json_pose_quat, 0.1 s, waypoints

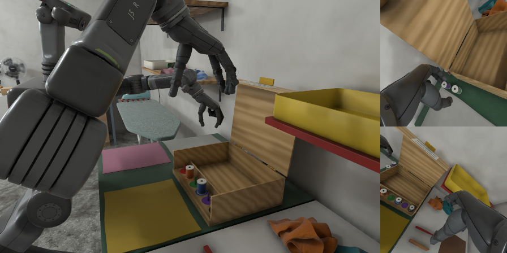R 347 -367 407, 0 0 -100, 100 0 0, 96, tips 15 -12 123, 21 106 124, 4 106 125, -13 107 122, -28 104 102. L 591 74 168, 0 0 -100, -82 57 0, 46, tips 15 -16 124, 24 -77 125, 6 -77 126, -10 -40 66, -21 -39 59. Base. Camera 147 -816 492, 35 88 -32, 93 -37 -1
{"right": {"position": [0.347, -0.367, 0.407], "rotation": [0.002, -0.707, -0.707, 0.000], "gripper": 0.096, "thumb": [0.015, -0.012, 0.123], "index": [0.021, 0.106, 0.124], "middle": [0.004, 0.106, 0.125], "ring": [-0.013, 0.107, 0.122], "little": [-0.028, 0.104, 0.102]}, "left": {"position": [0.591, 0.074, 0.168], "rotation": [0.000, -0.462, 0.887, -0.001], "gripper": 0.046, "thumb": [0.015, -0.016, 0.124], "index": [0.024, -0.077, 0.125], "middle": [0.006, -0.077, 0.126], "ring": [-0.010, -0.040, 0.066], "little": [-0.021, -0.039, 0.059]}, "base": [0.000, 0.000, 0.000]}

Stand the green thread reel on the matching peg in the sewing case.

{"right": {"position": [0.347, -0.366, 0.407], "rotation": [0.001, -0.707, -0.707, 0.000]}, "left": {"position": [0.602, 0.071, 0.147], "rotation": [0.000, -0.459, 0.888, -0.001], "thumb": [0.014, -0.017, 0.124], "index": [0.024, -0.078, 0.125], "middle": [0.006, -0.077, 0.125], "ring": [-0.010, -0.040, 0.065]}, "base": [0.001, 0.001, 0.000]}
